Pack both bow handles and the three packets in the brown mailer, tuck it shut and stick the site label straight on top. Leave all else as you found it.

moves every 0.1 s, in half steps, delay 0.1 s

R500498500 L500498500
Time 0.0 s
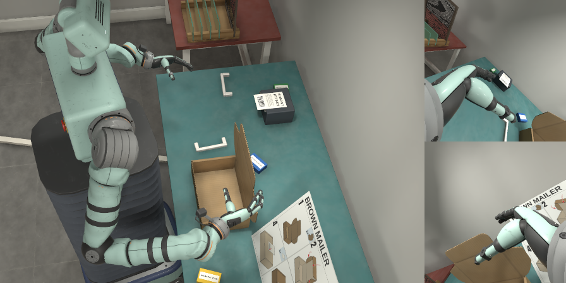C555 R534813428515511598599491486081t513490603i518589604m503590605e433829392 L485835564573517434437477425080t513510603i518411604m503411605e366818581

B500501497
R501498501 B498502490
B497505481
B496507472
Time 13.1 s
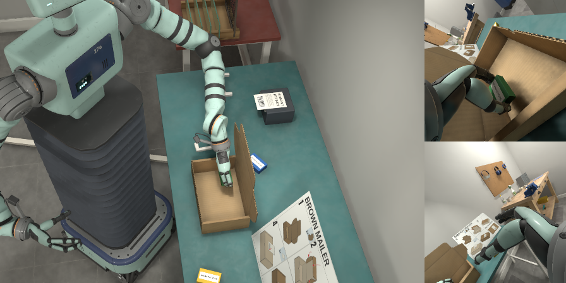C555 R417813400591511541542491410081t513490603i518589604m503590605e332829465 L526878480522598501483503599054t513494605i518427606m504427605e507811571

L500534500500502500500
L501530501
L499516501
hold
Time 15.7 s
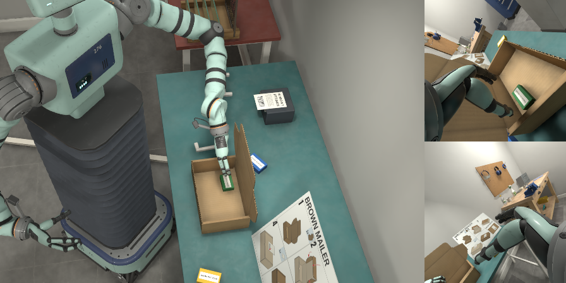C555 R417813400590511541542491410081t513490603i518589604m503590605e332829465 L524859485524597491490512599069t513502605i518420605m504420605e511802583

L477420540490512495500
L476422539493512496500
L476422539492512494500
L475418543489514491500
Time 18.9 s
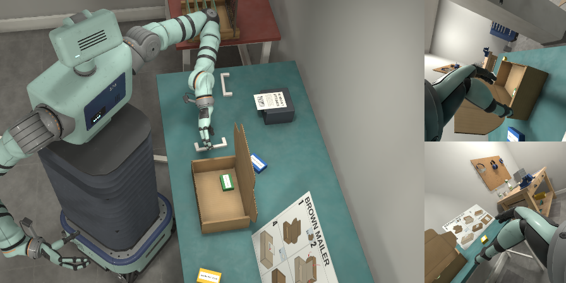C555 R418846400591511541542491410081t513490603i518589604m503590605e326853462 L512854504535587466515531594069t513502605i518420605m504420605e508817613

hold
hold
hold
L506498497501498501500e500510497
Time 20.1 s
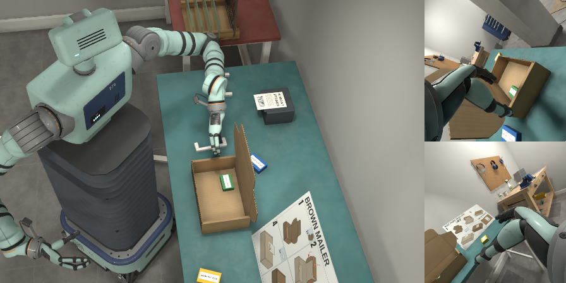C555 R418846400591511541542491410081t513490603i518589604m503590605e326853463 L518855499521595479511519598069t513502605i518420605m504420605e508836601

L498492504499502499500
L502478511497508497500t500498500i500501500
L509460522497514494500t500492501i500505501m500503500
L519438532495520494500t500499500i500501500m500501500e505452531
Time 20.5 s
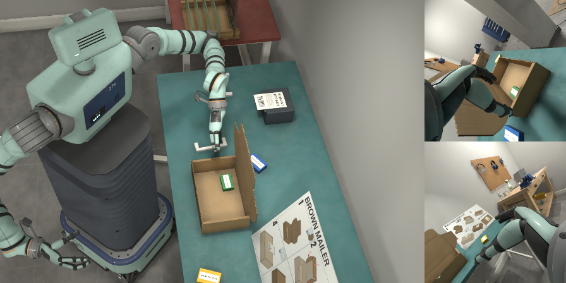C555 R417846400591511541542491410081t513490603i518589604m503590605e326853463 L519850502522595476517520596066t513500605i518421606m504421605e509831604

L528424542493520493500t500492501i500505501m500503500e499448534
L533430541495516494500t500501499i500499499m500501500
L534442534496512496500t500497500i500501500m500502500
L536456529497508497500t500491500i500506500m500504500
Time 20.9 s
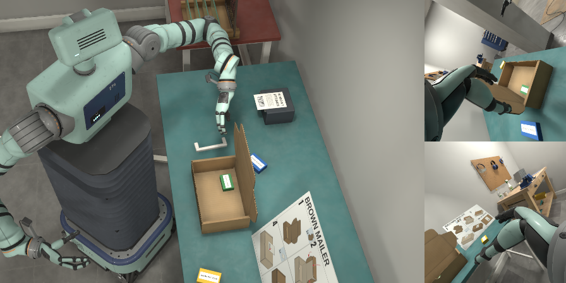C555 R417846400591511541542491410081t513490603i518589604m503590605e326853463 L526835510523592470530523592060t513496605i518423606m504423605e508821611

L539464527499506496500t500503500i500499500m499500500
L545472524500506497500m500499500
L547482521501506499500t500507499
L549498514504508496500m500499500
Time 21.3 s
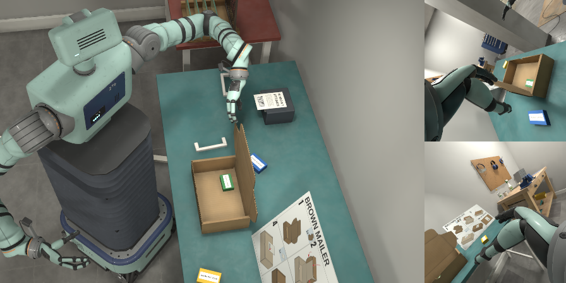C555 R417846400591511541542491410081t513490603i518589604m503590605e326853463 L534830515523592468535523591061t513497605i518423606m503423605e508818612

L549514509507508496500
L545526499509510497500
L540538493510512496500
L539554486511516495500
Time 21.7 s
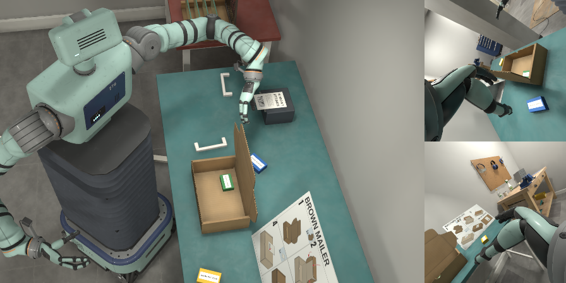C555 R418846400591511541542491410081t513490603i518589604m503590605e326853463 L545834516522593471542517589063t513499604i518423606m503423605e512819607

L536564480514520495500
L528564480513518493500
L519558479512516492500
L512556478509516492500
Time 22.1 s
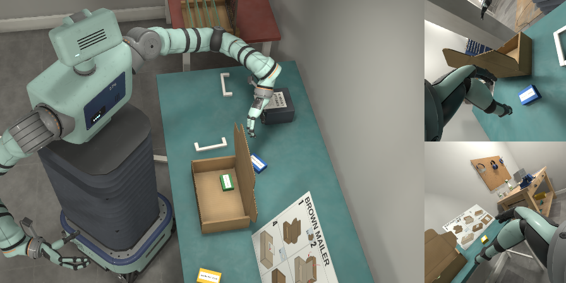C555 R418846400591511541542491410081t513490603i518589604m503590605e326853463 L553851511522595478557506582063t513499604i518423606m503423605e517826595

L508554476509516492500
L504556475510516490500
L499556473509516489500
L495552474509518489500
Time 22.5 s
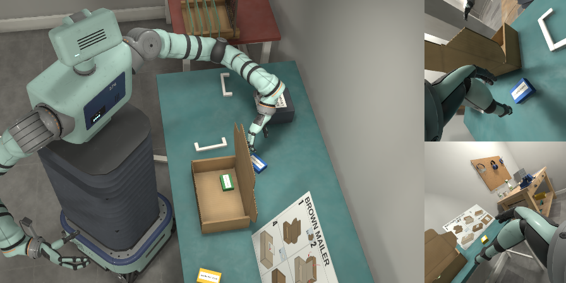C555 R417846400591511541542491410081t513490603i518589604m503590605e326853463 L555862506525595481566498575063t513499604i518423606m503423605e518830588

L495546477507516490500
L496526487504508493500
hold
hold
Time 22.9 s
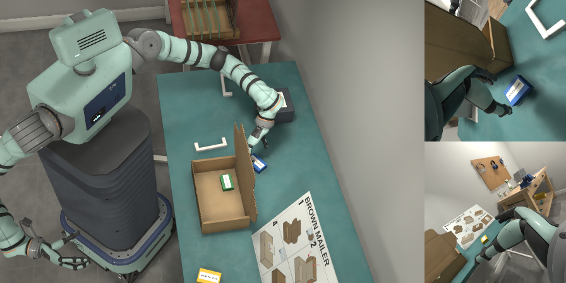C555 R418846400591511541542491410081t513490603i518589604m503590605e326853463 L554871502529594483572491569063t513499604i518423606m503423605e518834581

L499496501
L499500501
L497518500e492518494
L497536500
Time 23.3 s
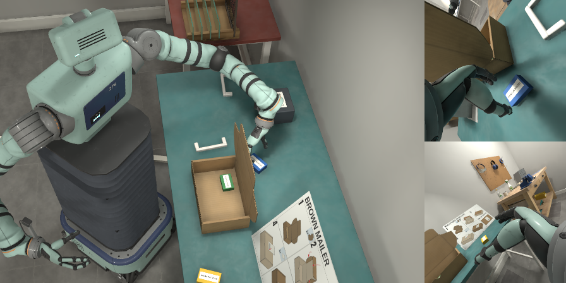C555 R417846400591511541542491410081t513490603i518589604m503590605e326853463 L554872502529594483572491569063t513499604i518423606m503423605e518835581

L497544500
L497544500
L497542500
L497536500
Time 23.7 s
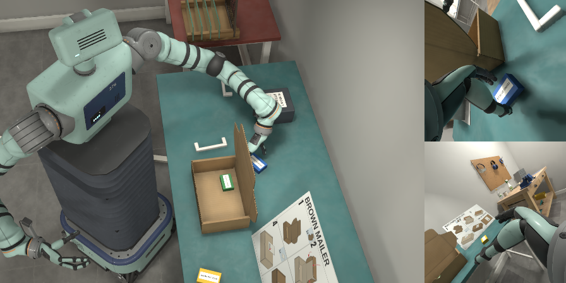C555 R417846400591511541542491410081t513490603i518589604m503590605e326853463 L554882501529594483572491569063t513499604i518423606m503423605e516839580

L497520503
hold
L499500501i501500500
hold
Lt500496500i501502500m500503500
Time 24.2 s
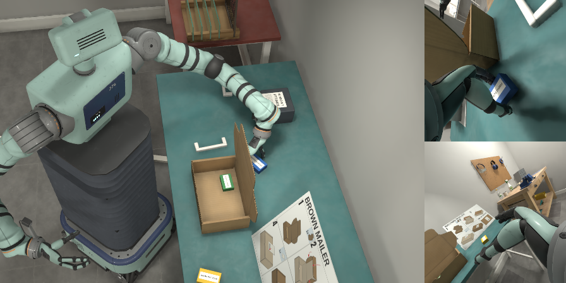C555 R417846400591511541542491410081t513490603i518589604m503590605e326853463 L554885502529594482572491569063t513499604i517423605m503423605e514842579

Lt500490500i501507500m500508500
Lt500487500i501511500m500512500
Lt500488500i501512500m500512500
Lt500496500i501512500m500505500
Li501500500m500501500
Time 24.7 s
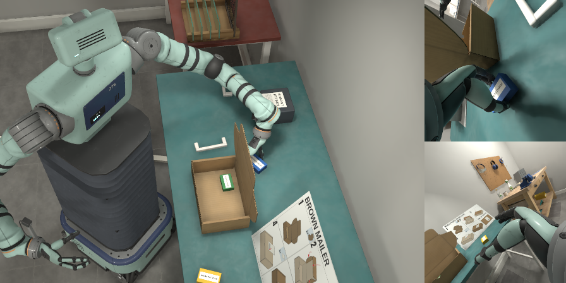C555 R417846400591511541542491410081t513490603i518589604m503590605e326853463 L554885501529594482572491569044t513488604i517431605m503433606e514842579

Lt500491499i500502500m500503499
Lt501483497i500506499m500506498
L500496503t501481497i500508499m500507498
L500476503500500500500t501481496i500512498m500510498
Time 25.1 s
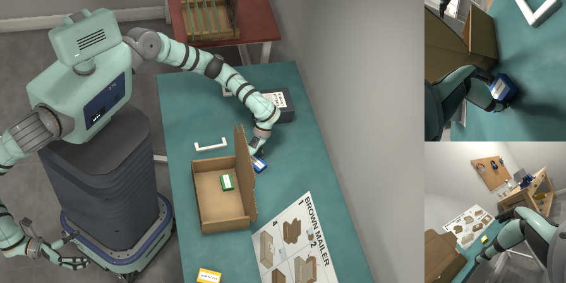C555 R417846400591511541542491410081t513490603i518589604m503590605e326853463 L554885501529594482572491569041t513487604i517433605m503433605e514842579

L500450506497498500500
L501430516496496501500
L501416524494492503500t501481496
L499402537490488504500
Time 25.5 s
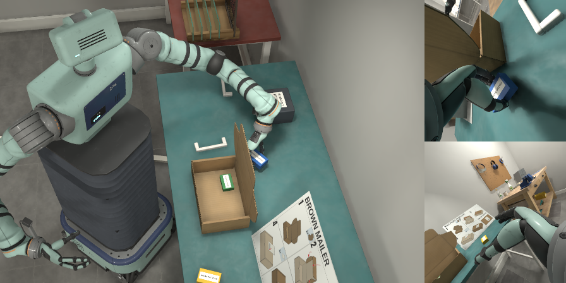C555 R418846400591511541542491410081t513490603i518589604m503590605e326853463 L554877503529594481571492570040t513486604i518433605m503434605e516838582

L498396548487484507500
L496406548487484507500
L493422542490484507500
L489434535491484508500
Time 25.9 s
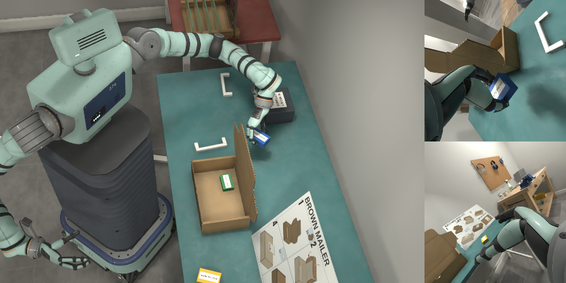C555 R417846400591511541542491410081t513490603i518589604m503590605e326853463 L554854513528593476562502579040t513486604i518434605m503434605e515827598

L482442531493486507500
L471440525494486508500
L458438520495484510500e485470536
L450444508498484510500
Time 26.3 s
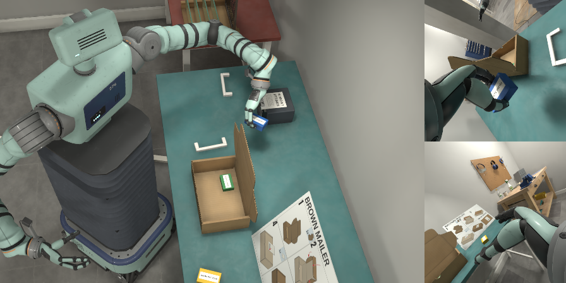C555 R418846400591511541542491410081t513490603i518589604m503590605e326853463 L549841519525593475551509585040t513486604i518434605m503434605e512820607

L446454498500486508500
L445462491500488508500
L442468485501490507500
L440472480503490506500
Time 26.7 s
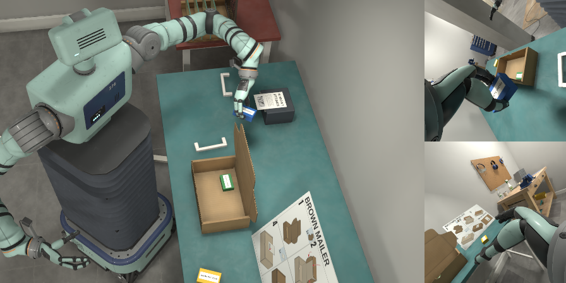C555 R418846400591511541542491410081t513490603i518589604m503590605e326853463 L537832518522595477541512590040t513486604i518434605m503434605e510812611

L440476474503490506500
L439482467500490506500
L441488457498490504500
L449498452499488501500
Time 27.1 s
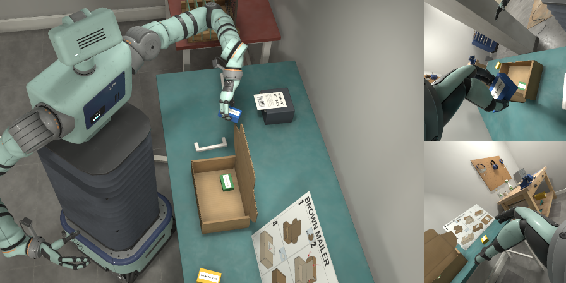C555 R418846400591511541542491410081t513490603i518589604m503590605e326853463 L525828513521596481534511593040t513486604i518434605m503434605e512808610

L462512448500484500500t500481496m501510498
L478528444501482499500e533530442
L492540445503480497500e530544436
L502546449506480497500
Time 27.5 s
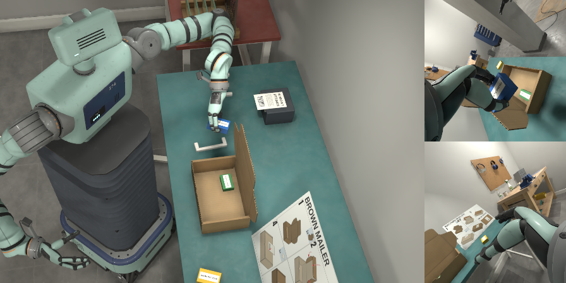C555 R417846400591511541542491410081t513490603i518589604m503590605e326853463 L517832502523596484523510597040t513486604i518434605m504434606e518810601

L507550455507480499500
L514564454510476496500
L520578451513472493500
L523592451514472495500
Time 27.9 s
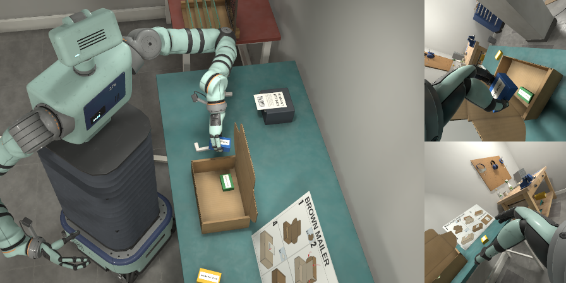C555 R417846400591511541542491410081t513490603i518589604m503590605e326853463 L519844491526596495506504600040t513486604i518434605m504434606e523819586

L524598455513474493500
L520590465512480492500
L512576478509488495500e480550464
L506560489504492496500
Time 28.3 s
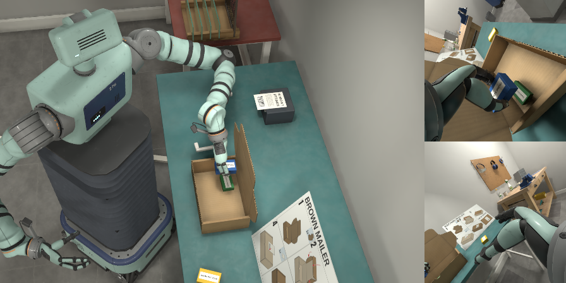C555 R418846400591511541542491410081t513490603i518589604m503590605e326853463 L525865482529595510487494599040t513486604i518434605m504434606e522831572

L504548496503494497500
L503542497503498497500
L503534497
L500518500
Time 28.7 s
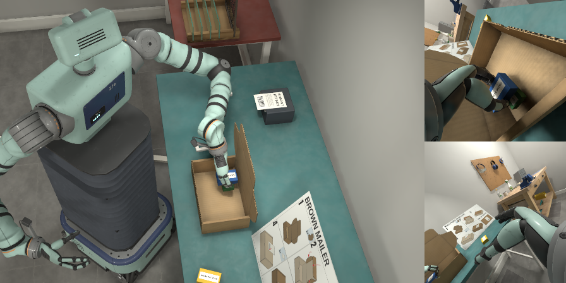C555 R417846400591511541542491410081t513490603i518589604m503590605e326853463 L526878480530594514483491598040t513486604i518434605m504434606e518839569

hold
L499496501
hold
R500498503497500500500t500502501i500498501m500497500 Lt500485497i499508499m500507498
R508498500487496507500t500508501i500492501m500492500 Lt500495500i500503500m500503500
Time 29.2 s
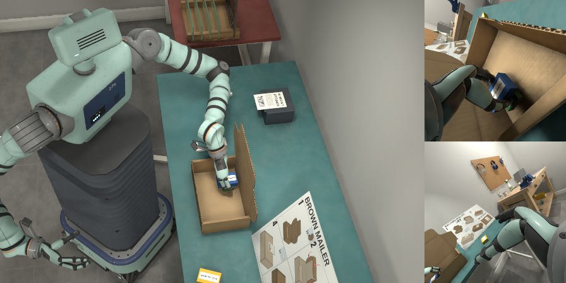C555 R417846400591511541542491410081t513490603i518589604m503590605e326853463 L526880480530594514483491598040t513486604i518434605m504434606e518839569

R520496501475492515500t500511501i500489501m500488500 L499496501500498500500t500501500i500499500m500499500
R530496502461490523500t500510502i500494501m500496500 Lt500501500i500499500m500499500
R537498501450488528500t500501500i500500499m500499500 L499492501t500501500i500498500m500498500
R542498501444486531500t500501500i500499500m500499500 L500474503t500502500i500498500m500498500
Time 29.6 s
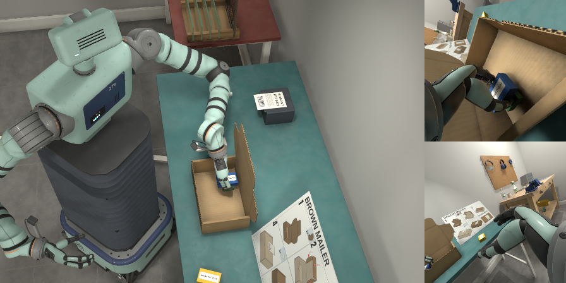C555 R422846400586528542548480415068t513499605i518579606m503580605e326852457 L526880479530594515482491598043t513488605i518432605m504432606e518839569

R547498503441484533500t500514500i500490501m500494500 L498454504497502500500t500506500i500494500m500495500
R549498503439482535500t500499499i500498500m500498500e515482425 L495440513494506503500i500495500
R554498505440478532500t500502500i500498500m500498500 L491432525490510504500i500498500
R556500505441474531500t500495499i500503499 L488442536483514505500m500499499
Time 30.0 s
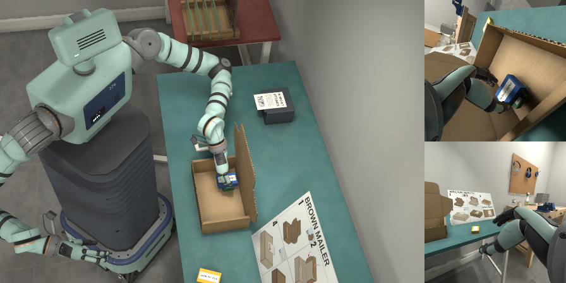C555 R433848400567568529568458440059t513505605i518575606m503578605e330847438 L525869481530595511485494599053t513493605i518427605m504428606e521833573

R559502505442472529500 L484456548477518508500
R563502506443466526500 L480460560476522509500
R566504506445462527500e564476416 L477458569477526508500
R568506505448458527500e575474416 L477462563480524505500
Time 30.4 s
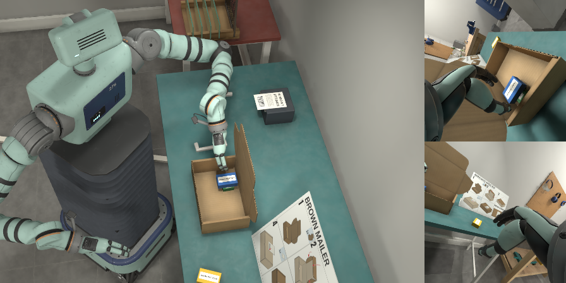C555 R446851400546589507588457479063t513502604i518577605m503577605e341842419 L521859491525596490500510600054t513494605i518428605m504427605e517826594

R571506502452454525500e580468419 L480470549484520504500
R569506501458454523500e587468429 L489482527
R565506502464454520500e587474443 L497492508
R554506502474460516500e576482461
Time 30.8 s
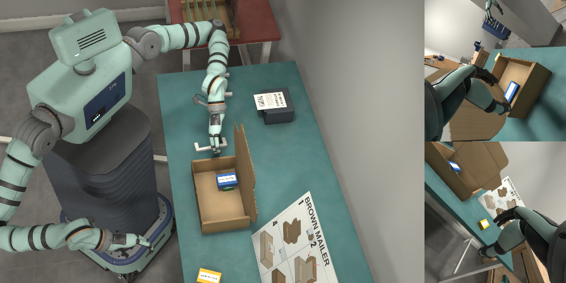C555 R461853399530595486594474524063t513502604i518577605m503577605e360836404 L518854499522595479511519598054t513494605i518428605m504427605e514820604

R538502503481470512500
R518498505490484507500
hold
hold
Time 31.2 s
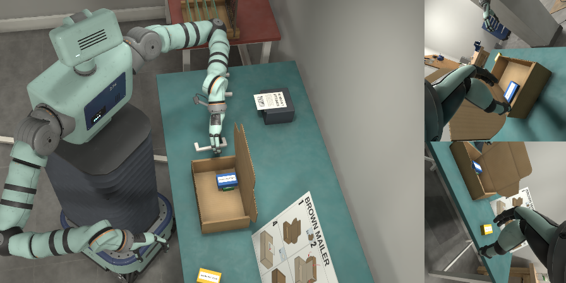C555 R469854399525595480589486543063t513502604i518577605m503577605e368834400 L518854499521596479511519598054t513494605i518428605m504427605e514820604

hold
hold
hold
hold
hold
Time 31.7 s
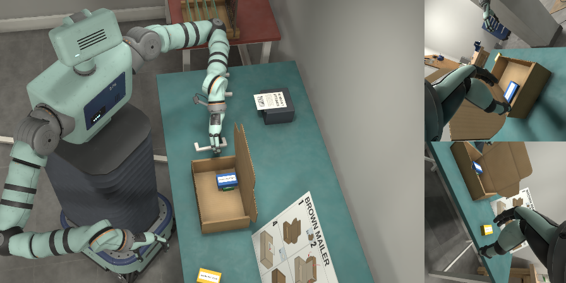C555 R469854399525595480589486543063t513502604i518577605m503577605e368834400 L518854499521596479511519598054t513494605i518428605m504427605e514820604

R499494501
hold
hold
R499498501
B500498502
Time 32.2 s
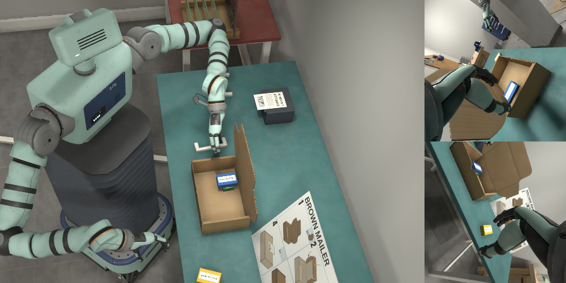C555 R469854399525595480589485543063t513502604i518577605m503577605e368833400 L518854499521596479511519598054t513494605i518428605m504427605e514820604

B501493510
B502485522
B503477533
B504469543
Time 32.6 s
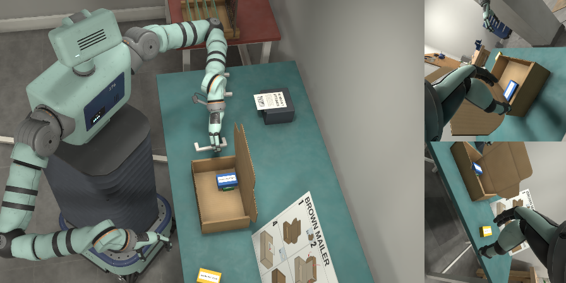C555 R473854399526595481587486548063t513502604i518577605m503577605e373834393 L517854501522595480506519598054t513494605i518428605m504427605e506820605

B505463552
B506458560
B507453567
B507449572
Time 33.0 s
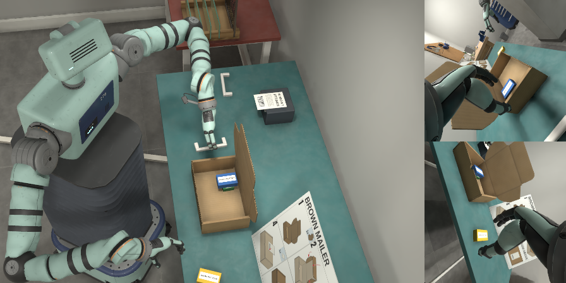C555 R483854396528595485579485559063t513502604i518577605m503577605e384834378 L512854503525595484492519598054t513494605i518428605m504427605e489820605

B508448575
B509447577
B509446577
B508448574
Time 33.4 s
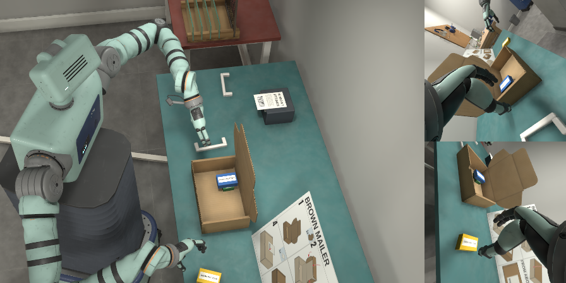C555 R500854395531595492563485576063t513502604i518577605m503577605e408834355 L505854507528595490470519594054t513494605i518428605m504427605e458820600

B507451570
B507455565
B506459558
B505465550
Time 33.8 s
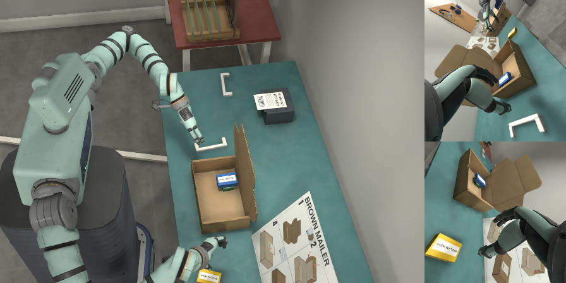C555 R519854399532595500543485589063t513502604i518577605m503577605e442834337 L496854508530595497449519584054t513494605i518428605m504427605e426820587

B504472540
B502479529
B501487518
B501495508
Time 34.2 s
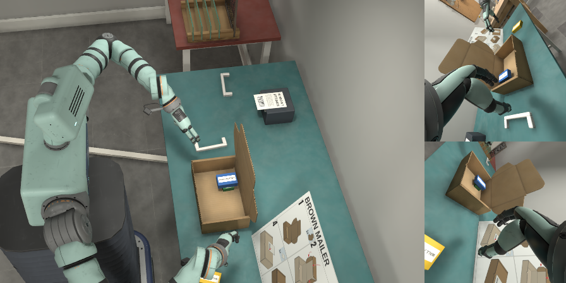C555 R527854401532595503534485593063t513502604i518577605m503577605e453834332 L493854508530596500440519578054t513494605i518428605m504427605e417820580

hold
hold
hold
hold
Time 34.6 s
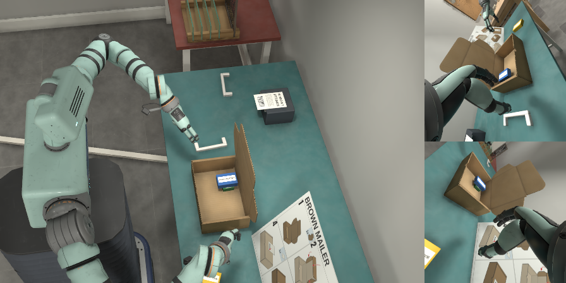C555 R527854403532595504533486593063t513502604i518577605m503577605e455834332 L492854509530596500439519577054t513494605i518428605m504427605e415820579

R481514488499496501500 L513508505504508499500t500497500i500503500m500503500
R463534478496494501500 L528522515508518500500t500492500i500509500m500508500
R446550469494492500500 L543534523513526499500t500488500i500511500m500512500
R436560464493488501500 L553542527516532499500t500495500i500503500m500501500
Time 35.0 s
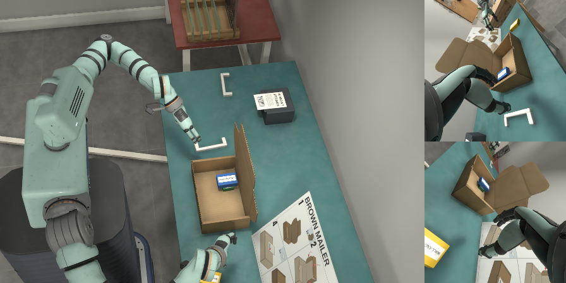C555 R523858400531595503531487594063t513502604i518577605m503577605e451834330 L495857510530595501444516581049t513492605i518431605m504430605e417820579

R444554467494488503500 L557546529518534499500t499500500i500501500m500501500
R457540475494492503500e456510492 L557544529518532499500t499497500i500503500m500503500
R476520487 L547536524516528499500i500504500m500505500
R490506495 L533526518513520499500t500495500
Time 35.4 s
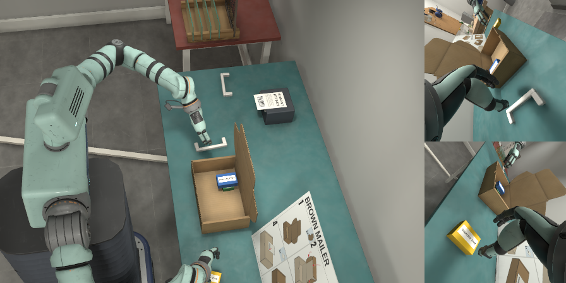C555 R511870393530595501523492597063t513502604i518577605m503577605e437837326 L509868517531595506469504595036t512486605i518437605m504437605e429824574

L515512510507510499500t501493499i500504500
Lt500499500i500501500
hold
Li500498500
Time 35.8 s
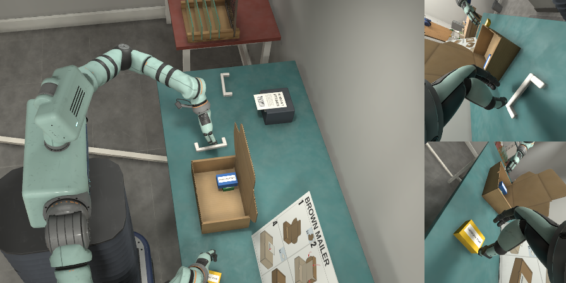C555 R511871393530595501523492597063t513502604i518577605m503577605e437837326 L513871519532595508476500597028t513480604i518441605m504439605e431825572

R499500501 Li500499500
R499516501
R497534500
R497544500
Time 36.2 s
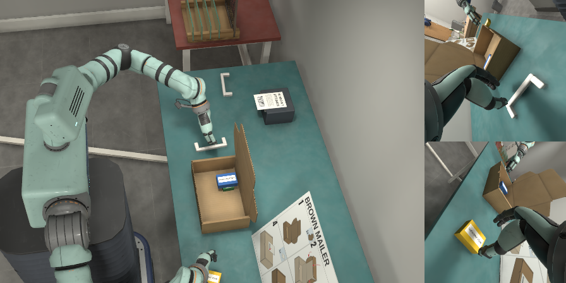C555 R511873393530595501523492597063t513502604i518577605m503577605e436838326 L513871519532595508476500597030t513482605i518440605m504439605e431825572

R497546500
R497542500
R499534501
R500518500
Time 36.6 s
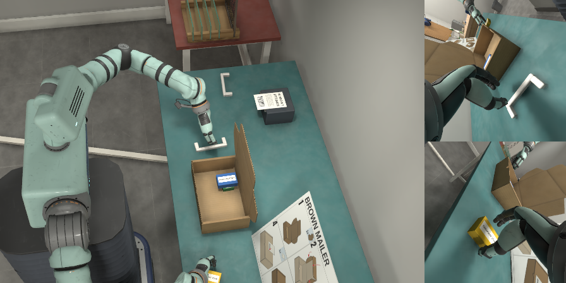C555 R511884393530595501523492597063t513502604i518577605m503577605e434844330 L513871519532595508476500597030t513482605i518440605m504439605e431825572

hold
R497498500
hold
Rt500504500i500497500m500497500
Rt500509500i500491500m500492500
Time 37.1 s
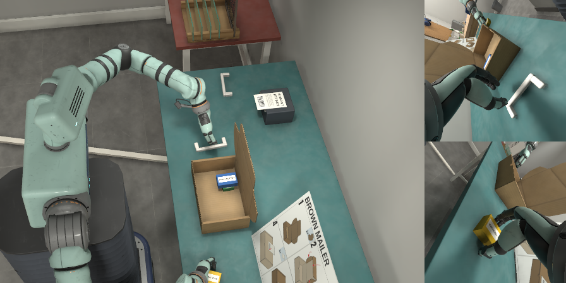C555 R511886393530595501523492597063t513502604i518577605m503577605e433845330 L513871519532595508476500597030t513482605i518440605m504439605e431825572

Rt500513500i500488500m500488500
Rt500512500i500488500m500488500
Rt500502500i500499500m500499500
Rt500507499i500496499m500500499
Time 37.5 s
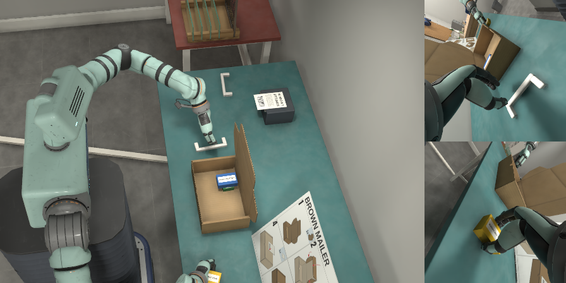C555 R511886393530595501523492597042t513512605i518566605m503566606e433845330 L513871519532595508476500597030t513482605i518440605m504439605e431825572

Rt501515498i500492499m500498499
Rt501519497i500488499m500495499
R497492500t501517497i499489499m500494499
R499470501t501518497i499486498m500492499
